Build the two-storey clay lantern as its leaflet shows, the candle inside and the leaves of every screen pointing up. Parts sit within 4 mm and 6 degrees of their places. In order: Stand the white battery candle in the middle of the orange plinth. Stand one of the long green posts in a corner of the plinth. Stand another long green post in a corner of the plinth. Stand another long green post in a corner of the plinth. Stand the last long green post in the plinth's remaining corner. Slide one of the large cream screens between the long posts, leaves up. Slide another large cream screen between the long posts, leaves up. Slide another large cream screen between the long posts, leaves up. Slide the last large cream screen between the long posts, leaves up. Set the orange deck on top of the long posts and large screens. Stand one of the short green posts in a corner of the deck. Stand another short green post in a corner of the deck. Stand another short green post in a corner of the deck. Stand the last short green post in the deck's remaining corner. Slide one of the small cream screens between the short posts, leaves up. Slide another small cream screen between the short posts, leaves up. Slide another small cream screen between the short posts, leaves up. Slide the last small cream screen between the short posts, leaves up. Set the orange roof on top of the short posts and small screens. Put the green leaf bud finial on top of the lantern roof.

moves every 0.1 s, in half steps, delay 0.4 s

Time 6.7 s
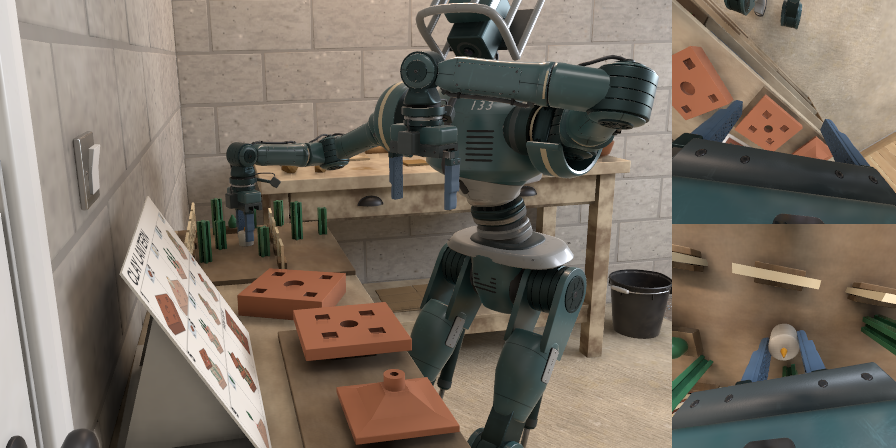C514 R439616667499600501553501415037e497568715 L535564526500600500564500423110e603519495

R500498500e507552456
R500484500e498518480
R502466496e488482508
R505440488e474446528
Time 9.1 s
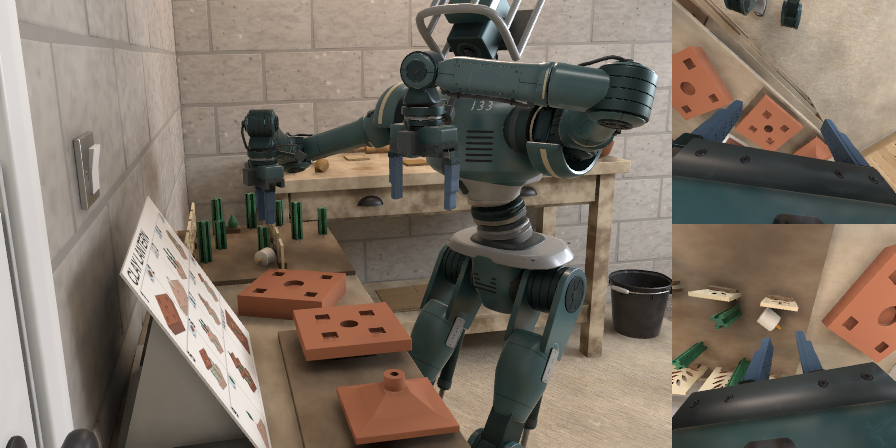C514 R458592615499600501551501414033e471564683 L535564526500600500564500423110e603519495

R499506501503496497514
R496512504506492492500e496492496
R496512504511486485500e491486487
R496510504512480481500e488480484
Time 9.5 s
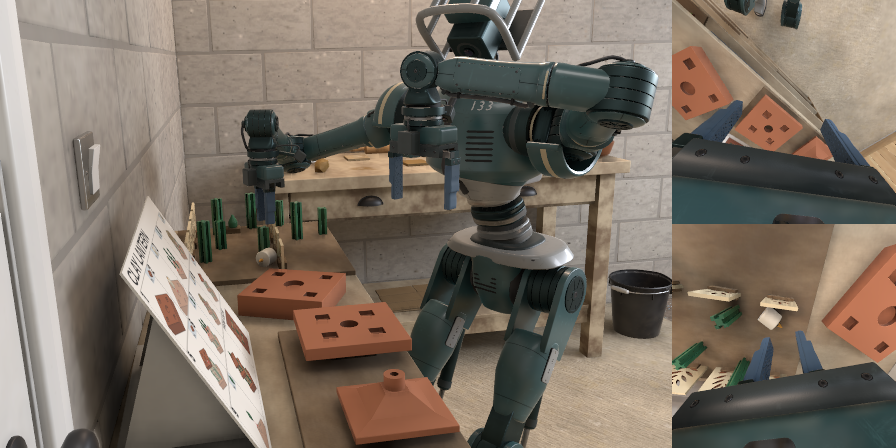C514 R458592615499600501551501414033e471564683 L535564526500600500564500423110e603519495

R498510504514478479500e487484477
R498508507517478480500e487482474
R498508507518476481500e485472471
R497510506518476481500e484464474
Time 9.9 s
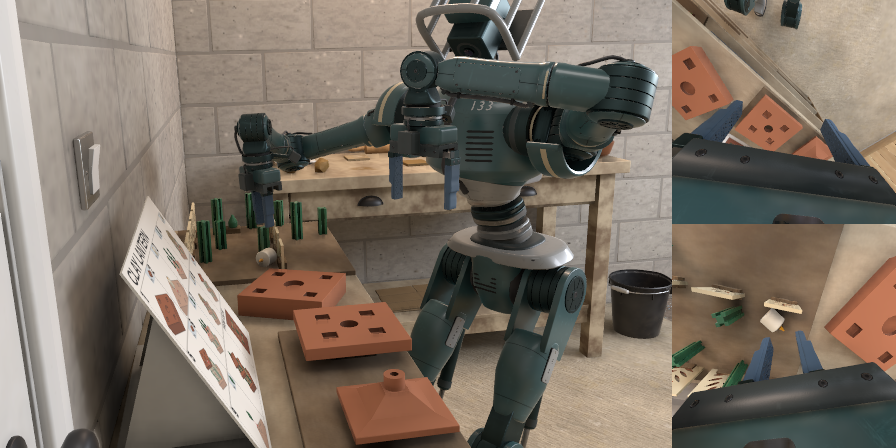C514 R458594615507600506557502418033e470562682 L535564526500600500564500423110e603519495

R497510506519478483500e485460471
R498508507519478483500e486458470
R497508508521478484500e488460465
R495508507521478484500e489462461
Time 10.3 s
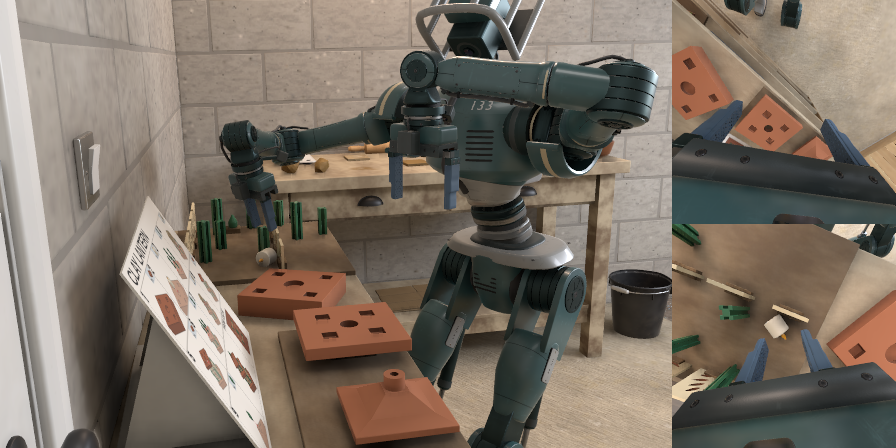C514 R457596617519596520570501429047e467558677 L535564526500600500564500423110e603519495

R497508506522478486500e491460457
R497508506522478488500e492460456
R497508508522478488500e494464452
R495510507520480490500e498470453 Le500500500
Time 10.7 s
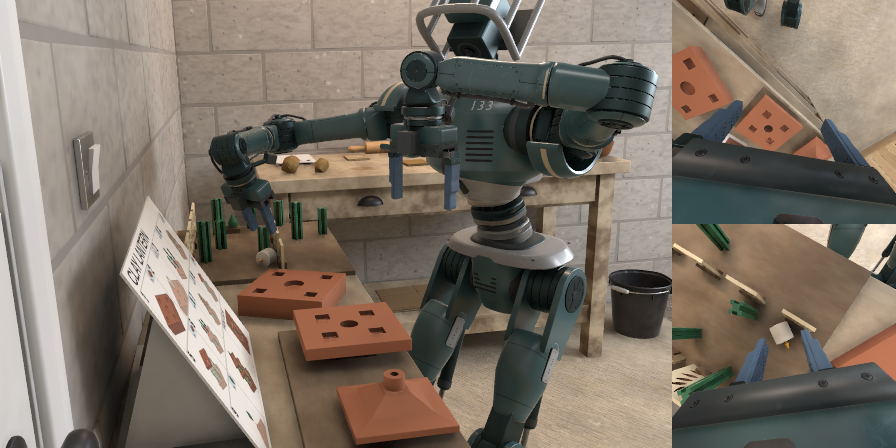C514 R456598618526589538581501441047e464550670 L535564526500600500564500423110e603519495

R496512504513486494500e500478467
R497514503e501488486
R499512501e500494494
R500508500e500496497
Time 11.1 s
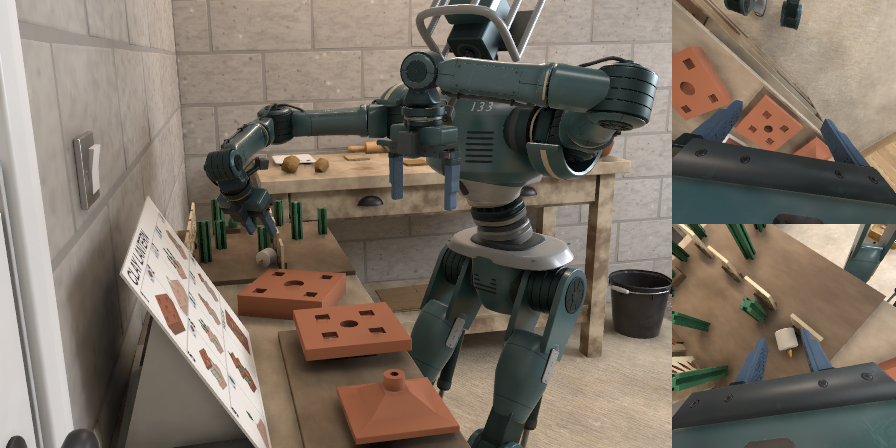C514 R456599620527579555589501455047e463542661 L535564525500600500564500423110e603519495

Re500496497
hold
hold
hold
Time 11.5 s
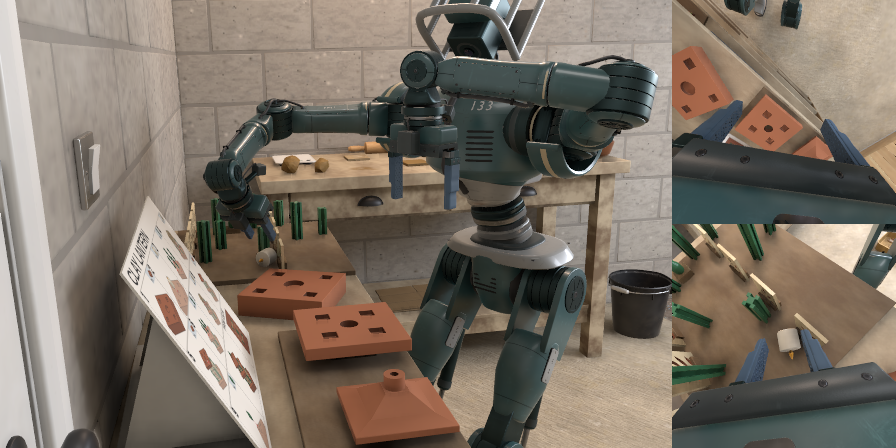C514 R455602620526576560591501459047e463538656 L534564526500600500564500423110e603519495

R501510499
R503522497e500500492
R501536499501498501500e501500486
R500544500e501506486
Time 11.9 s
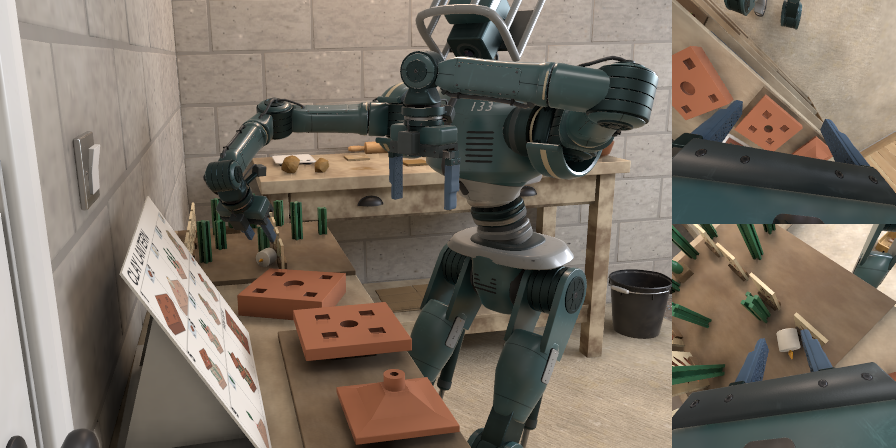C514 R455602620526576560591501459047e463538655 L535564526500600500564500423110e603519495

R500542500
R500536500
R500530500
R500526500
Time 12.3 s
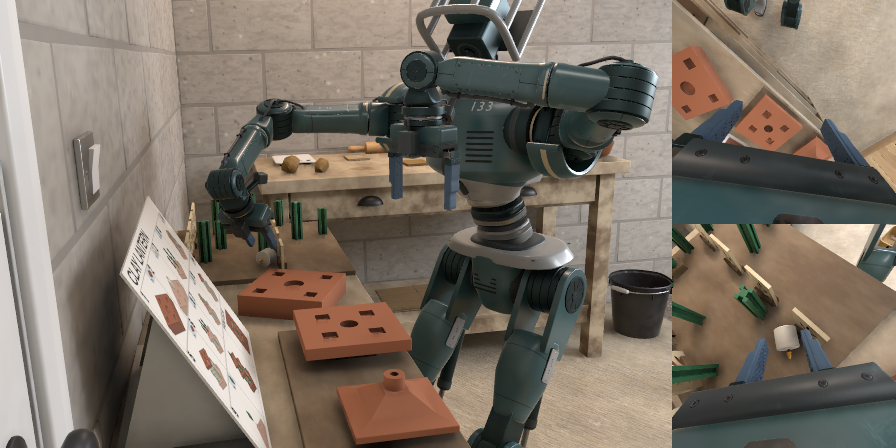C514 R455607620525576560592502460047e463538654 L535564526500600500564500423110e603519495

R500518500
R500512500
hold
hold
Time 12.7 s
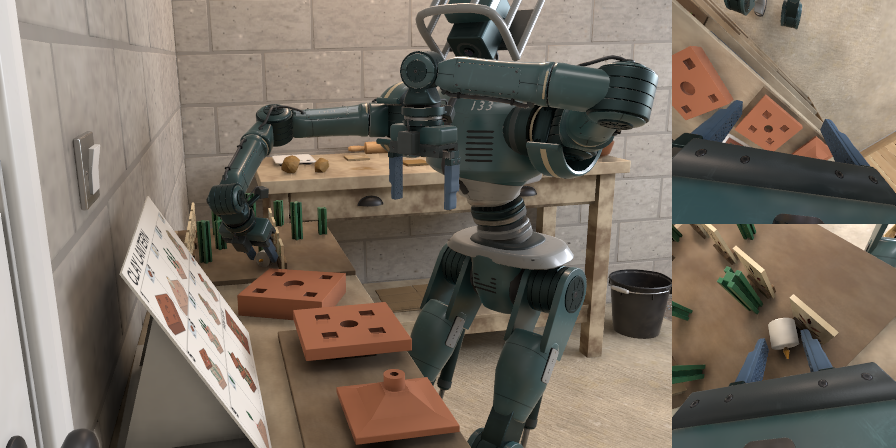C514 R455615620525576560592502460047e463541652 L535564526500600500564500423110e603519495

hold
R501510501499502501497
R503512503
hold
hold
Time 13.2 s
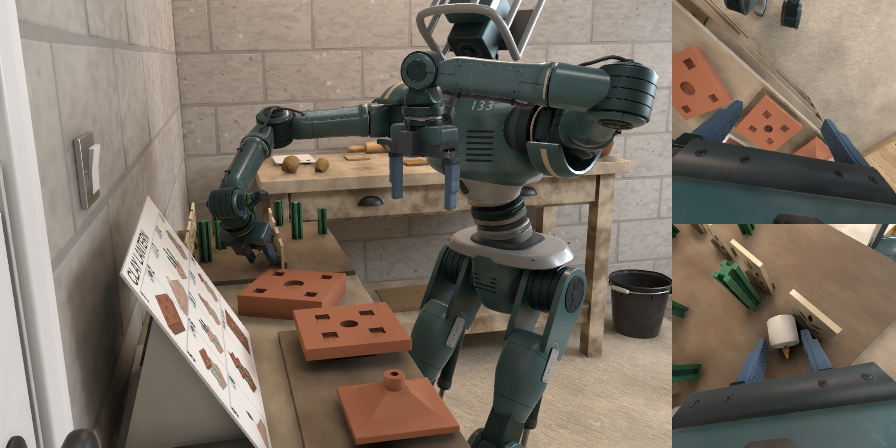C514 R455616620525576560592501460047e463543651 L535564526500600500564500423110e603519495

hold
hold
hold
hold
hold
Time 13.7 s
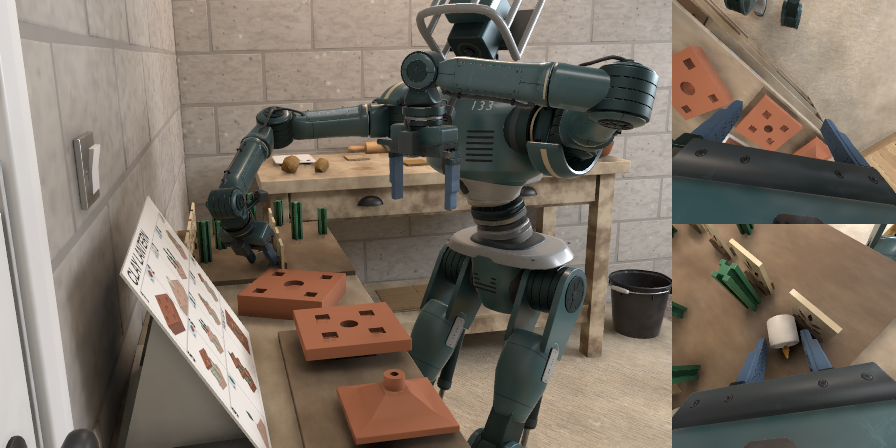C514 R455616620526576560591501459046e463543651 L535564526500600500564500423110e603519495

R501508504500500503488
hold
hold
hold
R499494501500500500492
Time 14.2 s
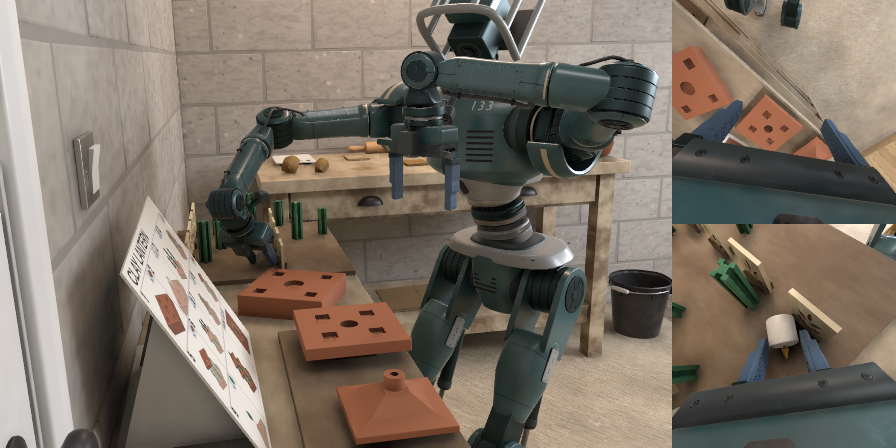C514 R455617620526576560591501459039e463543651 L535564525500600500564500423110e603519495

R499478501
R499450501
R499420501e499458514
R499412499499500501500e501448513
R503424494496500501500e504444510
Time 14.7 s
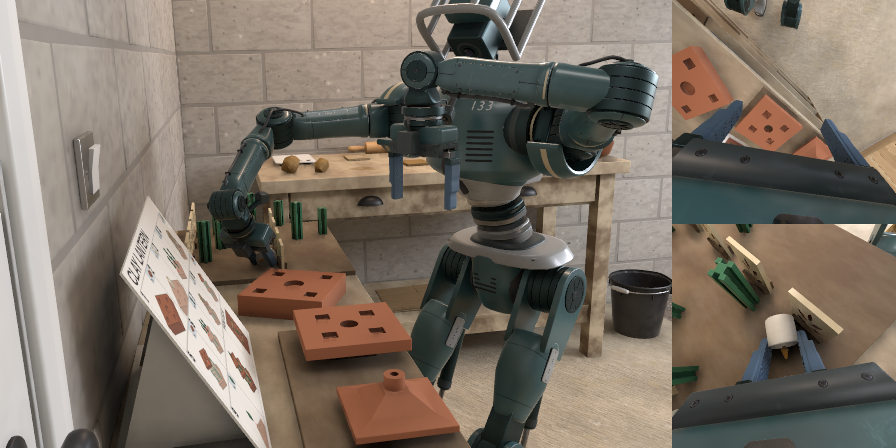C514 R455617620525576560591502459036e463543652 L535564525500600500564500423110e603519495

R506446486490502504500e504460513
R510468472481506509500e503474519
R515484463471508513500e503482527
R518492457468508515500
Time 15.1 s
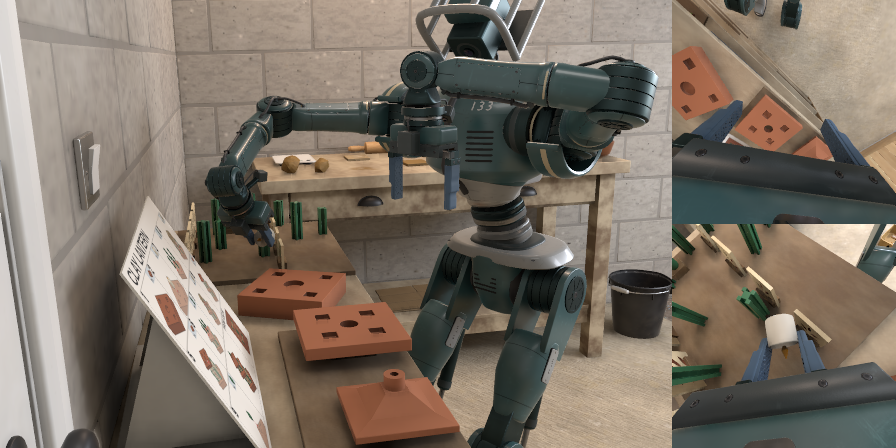C514 R455603620525577559591502459036e463535655 L535564526500600500564500423110e603519495

R518496457468506515500
R516498456470506514500
R516500456468508515500
R516500456469508517500
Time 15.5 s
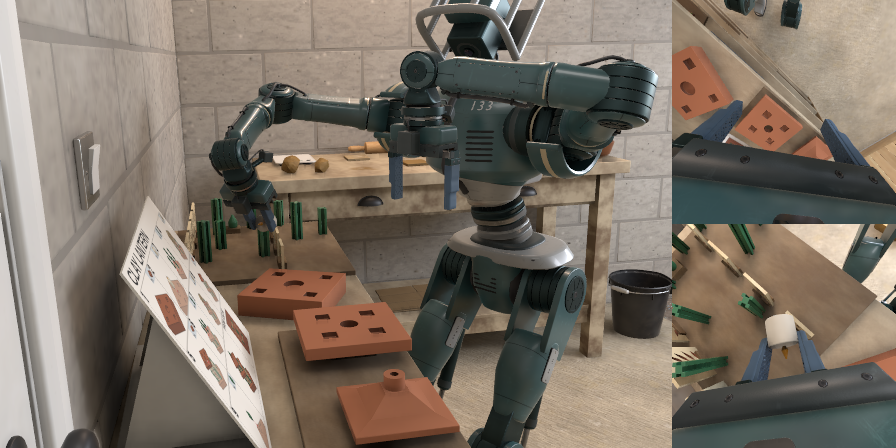C514 R457595615522585548590502456036e464528659 L534564525500600500564500423110e603519495

R515500457469508517500
R515500457469506517500
R515500457469506517500
R516500456471508518500
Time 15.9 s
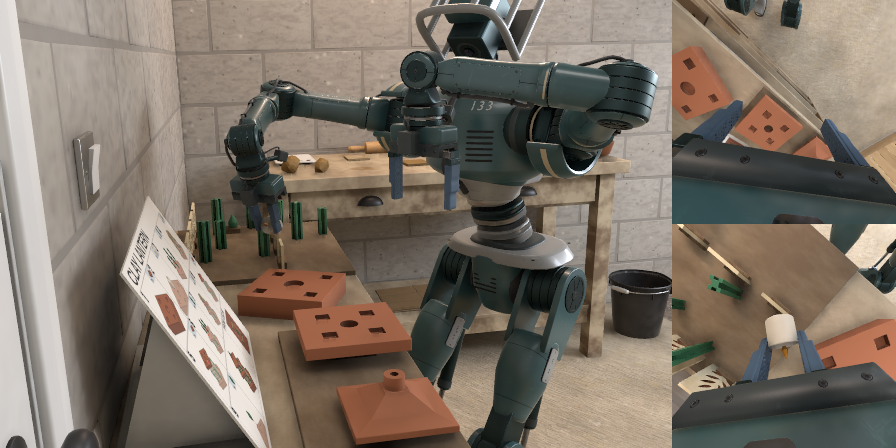C514 R461595606513596526587502451036e464527664 L535564525500600500564500423110e603519495

R516500456471508518500
R516500456471506518500
R515500457471506518500
R515500457472506520500
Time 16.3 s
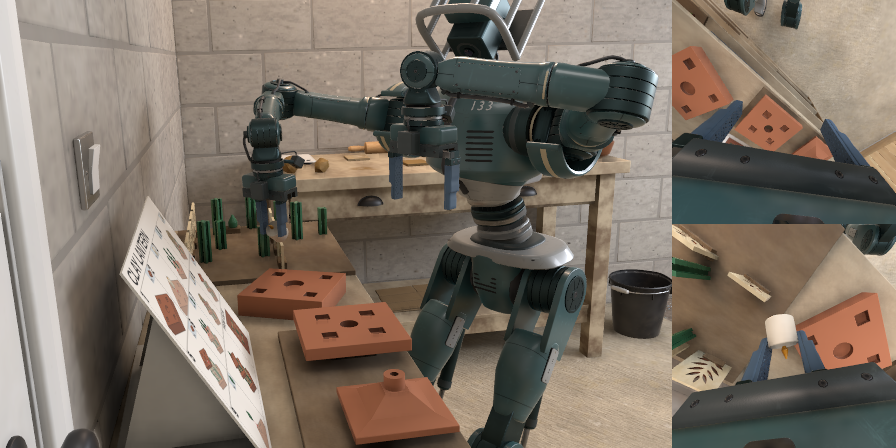C514 R464595596501600504585501447036e465528668 L535564526500600500564500423110e603519495

R516500458471506521500
R515502460472506520500
R515504460472508520500
R514502458472508520500
